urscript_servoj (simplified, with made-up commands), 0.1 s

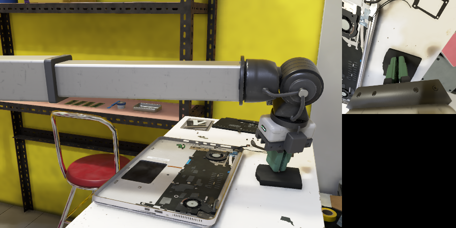R joints -59 92 305 336 14 -97 -113, 501 1021 33, -26 4 -97, 13 99 0, 5. Camera 1028 590 324, -90 33 -28, 35 94 1
servoj([-1.0296, 1.5981, 0.305, 0.336, 0.2443, -1.6969, -1.9685])
rq_move(242)

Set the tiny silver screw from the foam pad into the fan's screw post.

servoj([-1.0352, 1.6168, 0.297, 0.327, 0.2442, -1.7162, -1.9669])
rq_move(238)
